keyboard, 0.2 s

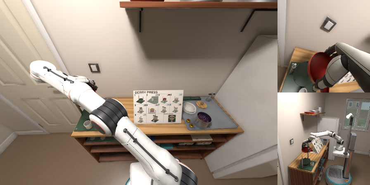R -410 481 540, 2 100 0, 40 -1 91, 136, tips 22 -13 175, 30 151 175, 6 152 176, -18 146 174, -39 145 147. Base. Camera 774, 0 65 76, 100 0 0

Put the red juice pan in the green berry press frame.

> a18 f43 w8 x8
